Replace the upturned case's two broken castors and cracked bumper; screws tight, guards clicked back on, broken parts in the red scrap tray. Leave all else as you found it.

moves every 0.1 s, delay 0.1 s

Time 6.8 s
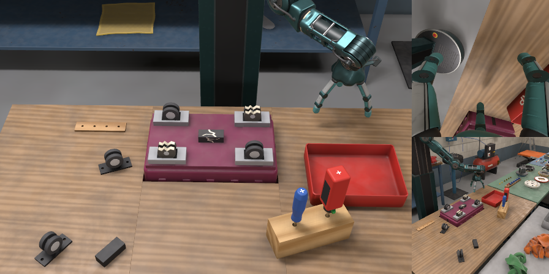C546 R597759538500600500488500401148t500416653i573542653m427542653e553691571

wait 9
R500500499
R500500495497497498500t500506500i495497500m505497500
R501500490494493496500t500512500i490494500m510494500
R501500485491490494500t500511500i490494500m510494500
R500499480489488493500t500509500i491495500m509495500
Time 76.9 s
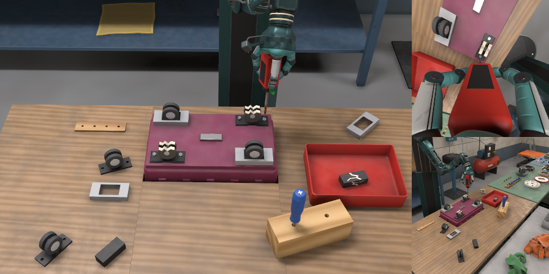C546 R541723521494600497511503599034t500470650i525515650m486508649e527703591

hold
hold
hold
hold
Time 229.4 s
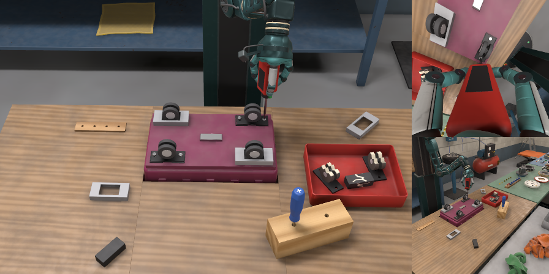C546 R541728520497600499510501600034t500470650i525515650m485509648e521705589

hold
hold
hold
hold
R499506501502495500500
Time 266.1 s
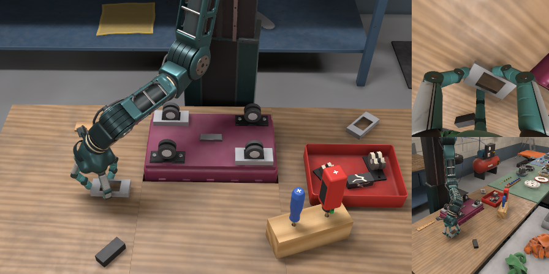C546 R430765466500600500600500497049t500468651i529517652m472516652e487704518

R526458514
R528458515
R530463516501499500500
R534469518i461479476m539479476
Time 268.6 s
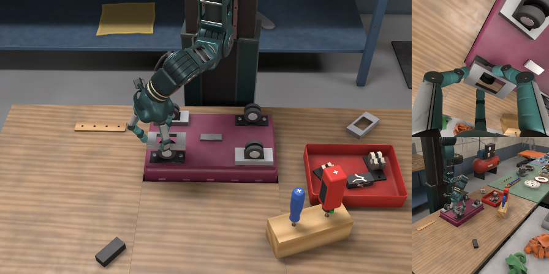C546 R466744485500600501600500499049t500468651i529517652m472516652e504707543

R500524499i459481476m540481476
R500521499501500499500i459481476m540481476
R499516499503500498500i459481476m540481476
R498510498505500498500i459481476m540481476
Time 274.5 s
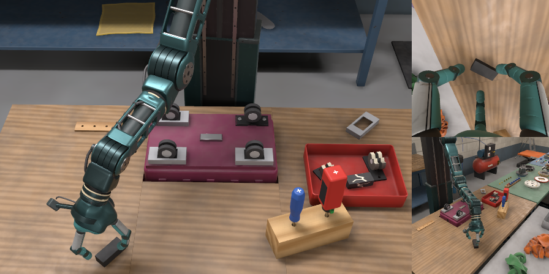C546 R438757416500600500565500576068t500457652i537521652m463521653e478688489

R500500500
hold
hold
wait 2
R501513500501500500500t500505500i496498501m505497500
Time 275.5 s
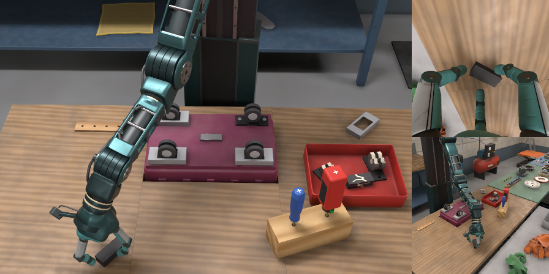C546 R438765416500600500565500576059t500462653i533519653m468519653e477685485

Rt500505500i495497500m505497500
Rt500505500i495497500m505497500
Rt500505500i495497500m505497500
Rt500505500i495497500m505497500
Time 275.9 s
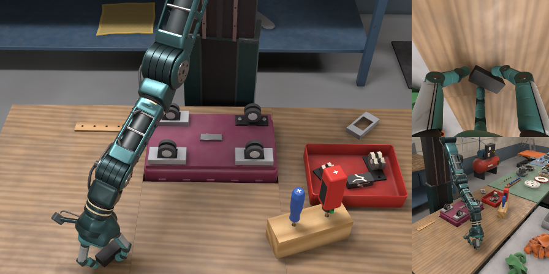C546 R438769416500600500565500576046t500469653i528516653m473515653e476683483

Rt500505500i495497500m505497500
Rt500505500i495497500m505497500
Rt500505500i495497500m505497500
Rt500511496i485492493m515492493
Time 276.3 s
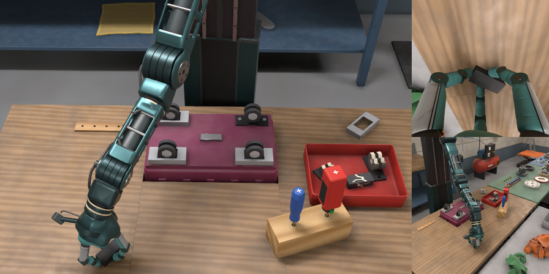C546 R438769416500600500565500576035t500474653i523513653m478513653e476683483

Rt500522489i472484482m528484482
Rt500530482i462478471m538478470
Ri463479472m537479471
R500500500t500527484
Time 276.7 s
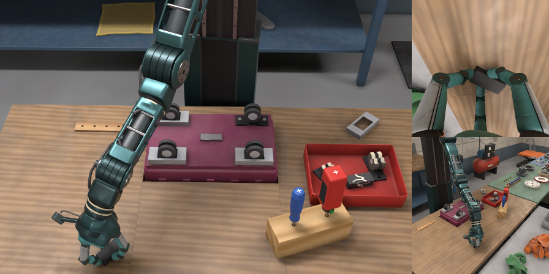C546 R438769416500600500565500576029t500478651i521512652m480511652e476683483

hold
hold
R502490501
R507480503500501500500
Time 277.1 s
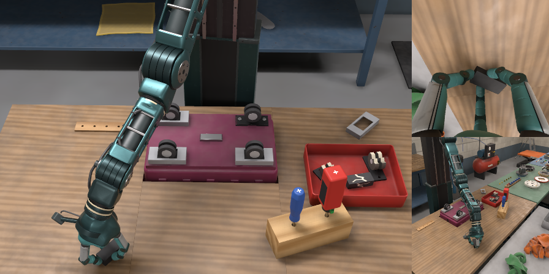C546 R438769416500600500565500576028t500479651i521512652m481511652e476683483

R518478508500507500500
R529480514501513500500
R538481518501516500500
R541481519500517500500
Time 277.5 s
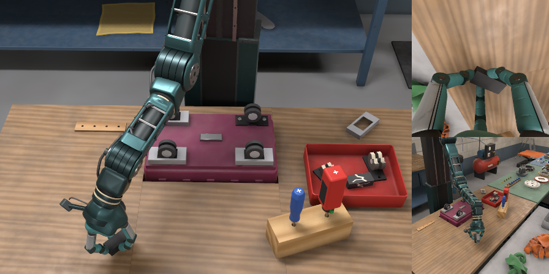C546 R445761419500600500572500570028t500479651i521512652m481511652e483692492

R542481519500518500500
R542480519501518500500
R542480519501517500500
R543480519501517500500t500525486i463480472m537480472
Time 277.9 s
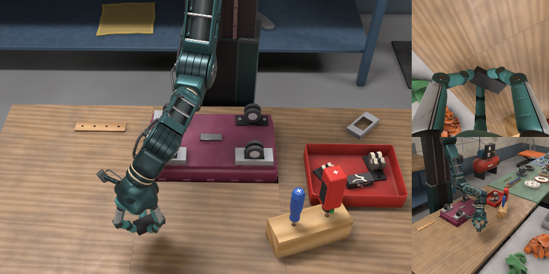C546 R463752428500600500587500549028t500479651i521512652m481511652e493699501

R543480519501517500500i463480472m537480472
R543480519501517500500i463480472m537480472
R542481519501517499500i463480472m537481472
R540482518501517499500i463480472m537481472
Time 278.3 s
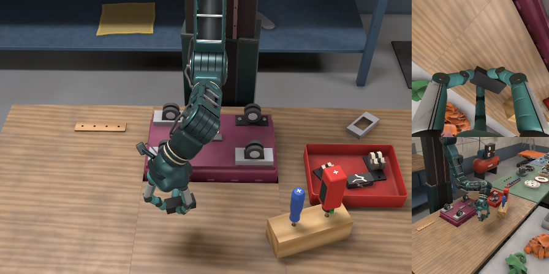C546 R481744436499600500596501527028t500479651i520512652m481511652e501701505

R532486514501513500500i463480472m537481472
R522490509501509500500i463481472m537481472
R511494504i463481472m537481472
R504498501500502499500i463481472m537481471
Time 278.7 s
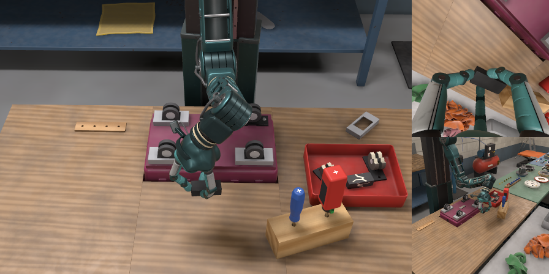C546 R494738442499600500600501507028t500479651i520512652m481511652e505701506

Ri463481472m537481471
R499500500501500500500i463481472m537481472
Ri463481472m537481472
R500500500i462481472m537481472
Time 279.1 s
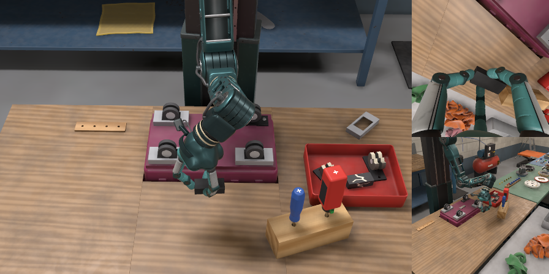C546 R495737443500600500600500506028t500479651i520512652m481511652e506701505

Ri462481472m537481472
Ri462481472m537481472
Ri462481472m537482472 B497500499
Ri462481472m537482472 B488500498
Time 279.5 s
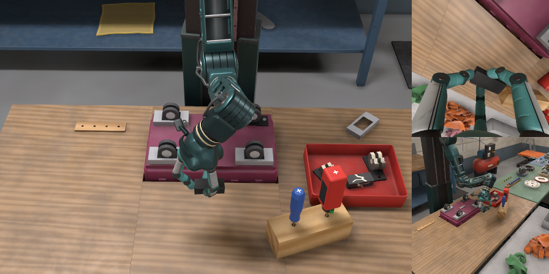C546 R495737443500600501600500506028t500479651i520512652m481511652e506701505

Ri462481471m538482471 B475500495
Ri462481471m538482471 B461500491
Ri462482471m538482471 B450501488
Ri462482471m538482471 B442501486
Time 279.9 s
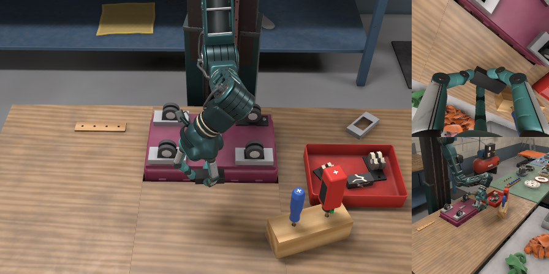C546 R495738454500600501600500505028t500479651i520512652m481511652e507701514

R500498503499500500500i462482471m538482471 B438501487
Ri462482472m538482471 B436501488
Ri462482472m538482471 B437501488
Ri462482471m538482471 B441501488
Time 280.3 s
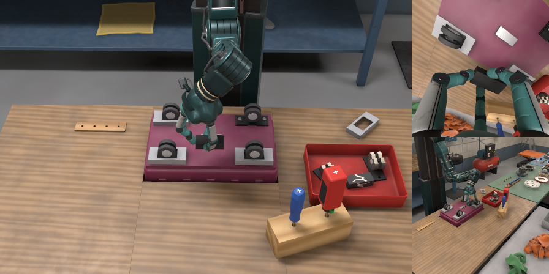C546 R496737482500600500600500501028t500479651i520512652m481511652e509701540

Ri462482471m538482471 B449501490
R500500500i462482471m538482471 B459501493
Ri462482471m538482471 B471500496
Ri462482472m538482471 B484500498
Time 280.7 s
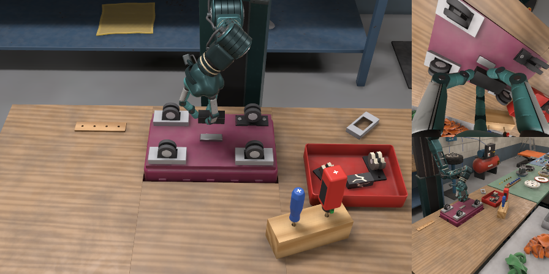C546 R497737503500600500600500498028t500479651i520512652m481511652e512701562

Rt500524487i462482472m538482471
Ri462482471m538482471
Ri462482471m538482471
Ri462482471m538482471
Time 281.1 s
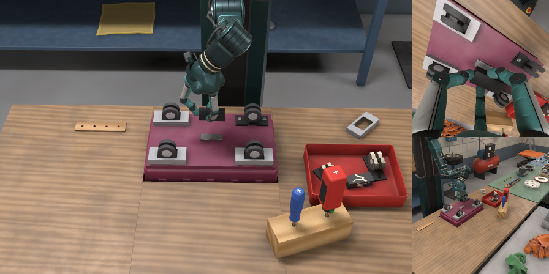C546 R497737504500600501600500497028t500479651i520512652m481511652e513701566

Ri461482471m538482471
Ri461482471m538482471
Ri461482471m539482471
Ri461482471m539482470
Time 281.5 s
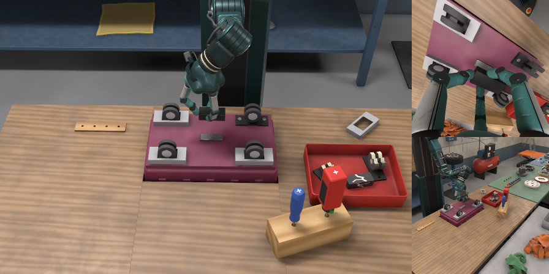C546 R497737505500600500600500497028t500479651i520512652m481511652e513701566

Ri461482471m539482470
Ri461482471m539483470
R500500500i461482471m539483470
R499503499i461482470m539483470
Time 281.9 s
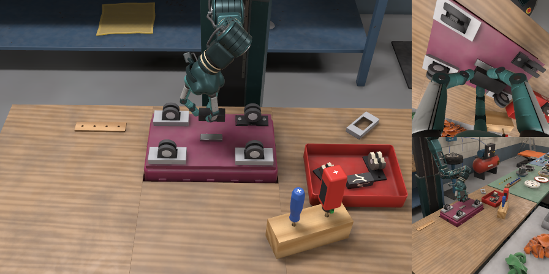C546 R497737504500600501600500497028t500479651i520512652m481511652e513701566

R498506496i461482470m539483470
R498505496499501500500i461482470m539483470
R499502498i461482470m539483470
R500500500500500500500i461482470m539483470
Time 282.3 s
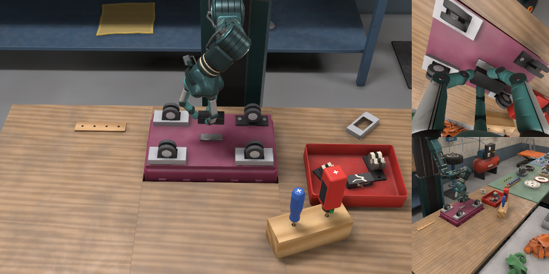C546 R496739503500600500600500497028t500479651i520512652m481511652e513701565

Rt500523488i461482471m539483470
Ri461482471m539483470
Ri461482470m539483470
Ri461482470m539483470
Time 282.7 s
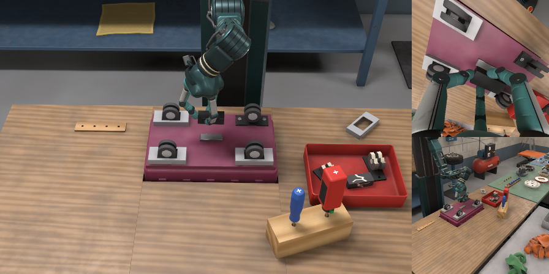C546 R496739503500600500600500497028t500479651i520512652m481511652e513701565

Ri461482470m539483470
Ri461482470m539483470
Ri461482470m539483470
R500501501i460482470m539483470
R500507501500500499500i460482470m539483470
R500513500i460482470m539483470
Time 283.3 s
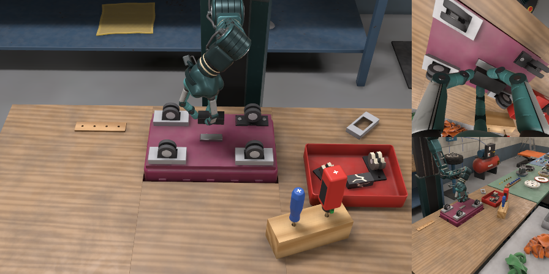C546 R496739503500600500600500497028t500479651i520512652m481511652e513701565

R500519500499500499500i460482470m539483470
R500522500497500499500i460482470m540483469
R500522501497500499500i460483469m540483469
R500519501497500499500i460483469m540483469
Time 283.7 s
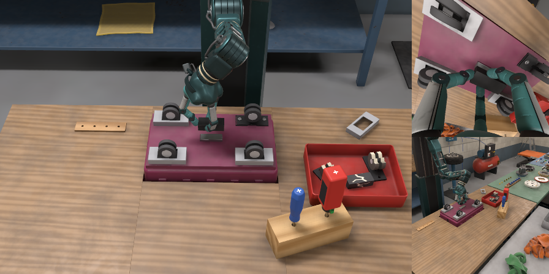C546 R496746503501600499600499497028t500479651i520512652m481511652e512702568

R499515502494500498500i460483469m540483469
R498510503492500497500i460483469m540483469
R498507504494500498500t500522488i460483470m540483469
R499506502i460483470m540483469
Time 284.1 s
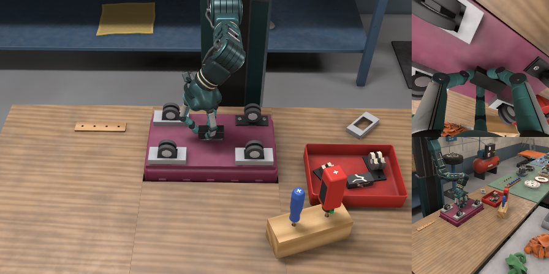C546 R496753504504599491600495497028t500479651i520512652m481511652e512704574

R501504498i460483470m540483469
R503502496t500522489i460483470m540483469
R503502496504500502500i461483471m540483470
R502504496508500503500i461483471m539483470
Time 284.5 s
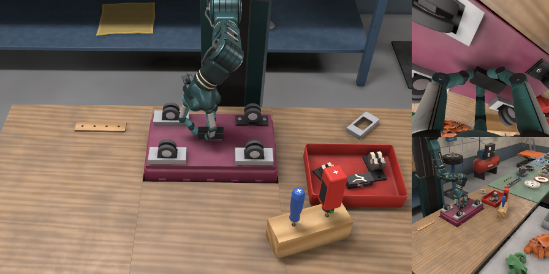C546 R496754504505599489600495497028t500478651i520512652m481511652e512704575

R502509497509500502500i461483471m540483470
R501512498507500502500i460483470m540483470
R500513500i461484472m539484471
R500517501t500527484i465480474m535480473
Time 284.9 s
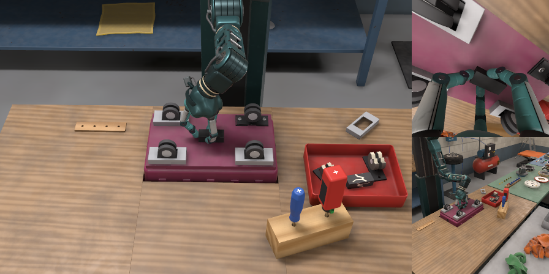C546 R497756503501600499600499497028t500478651i520512651m481511651e512702569

R500517501
R501515500
R501510500
R502504501
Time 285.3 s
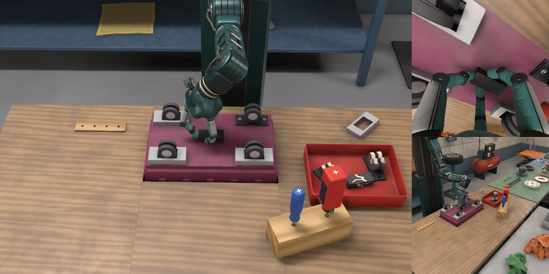C546 R496757503500600498600500497027t500480650i520512650m481511651e512702568

R502501501
R501498501
hold
R501498501
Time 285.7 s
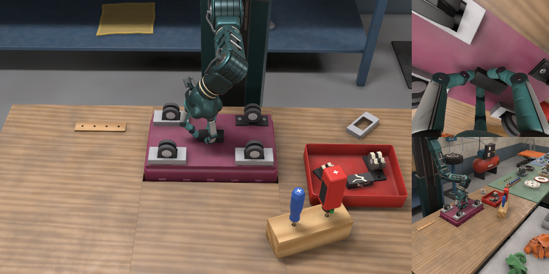C546 R496757503501600500600499497027t500480650i521512651m481511651e512702568

hold
hold
R500500501
hold
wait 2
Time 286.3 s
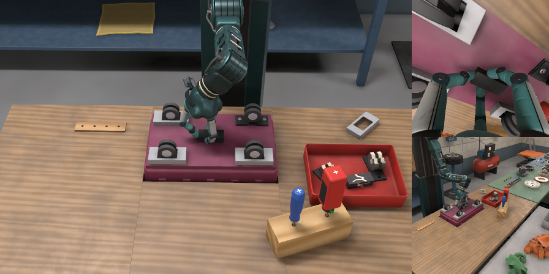C546 R496757503501600500600499497027t500480650i520512651m481511651e512702568

R500500500500500500500
hold
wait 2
R501499501t500518491i473485484m526485484
R501498501501499500500t500505498i491495497m508495497
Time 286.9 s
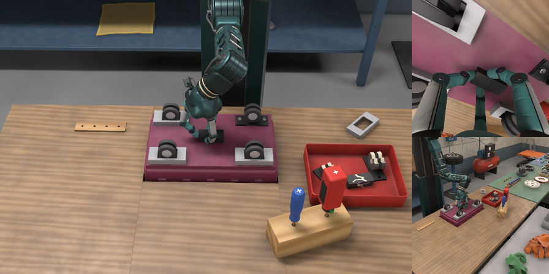C546 R496757503501600499600499497027t500480650i521512651m481511651e512702568

Rt500499500i501500500m500500501
R501499501500500500500m499500500
R501499501t500499499i501501499m499500499
R501497501t500499499i501501499m499501499
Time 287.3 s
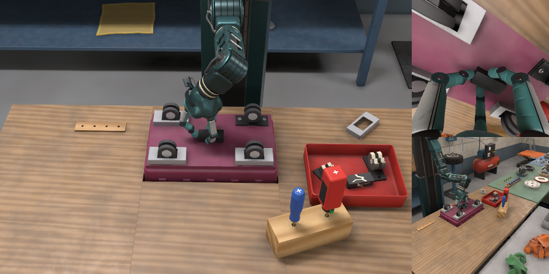C546 R496756503501600500600499497032t500478650i523513652m479512652e512702568

R502487501t500493500i505503500m494503499
R504476501500499500500t500484502i511506501m488507500
R515474503500494500500t500479502i515509501m482510500
R527478506500487500500t500481502i515509501m484509501
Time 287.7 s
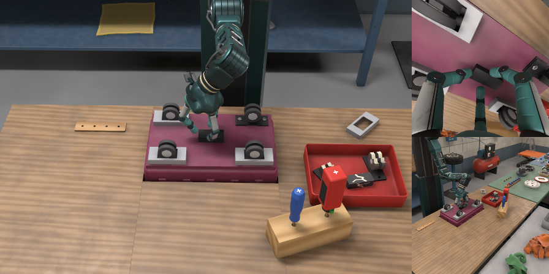C546 R497751503501600500600499497045t500470651i527516651m473516652e513702568

R537482508500482500500
R542484508500481500500m496502500
R545486509500481500500
R547488510500481500500
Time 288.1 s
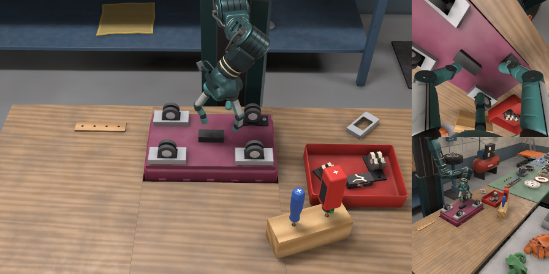C546 R511743506500600500598500520080t500451653i541524652m458524652e517703572

R546492510501481499500
R543497509501481499500
R539501508500481499500
R536504508500481500500
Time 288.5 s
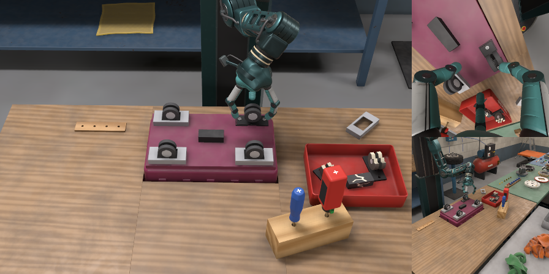C546 R531739510500600500588500547081t500451653i542524652m458524652e522704575

R538506508500481500500
R542508509500481499500
R544509509500481499500
R544509509500481499500
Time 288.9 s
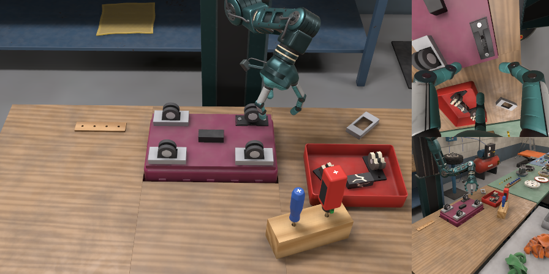C546 R547742514500600500572500570081t500451653i542524652m458524652e525704578

R544509509500481499500
R543509509500480499500
R543509509500480500500
R544509509500481500500
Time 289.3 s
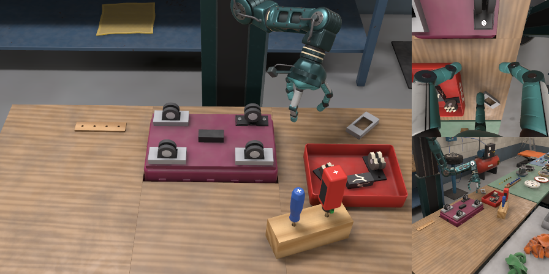C546 R566745518500600500549500587081t500451653i542524652m458524652e530703579

R544509510500481499500
R544509509500481499500
R543509509500481499500
R544508509500481499500
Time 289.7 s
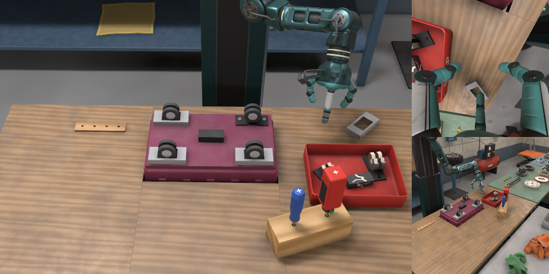C546 R585749522500600500523500597081t500451653i542524652m458524652e537701579

R543508509499481499500
R542508509499481499500
R538508509500483500500
R533507507500485499500
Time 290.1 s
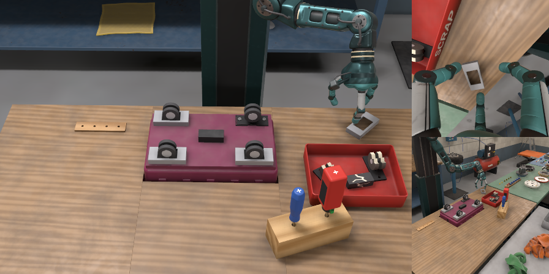C546 R603753526500600500494500600081t500451653i542524652m458524652e546698578

R525505505500489499500
R516503503500493499500
R508501502500496500500
hold
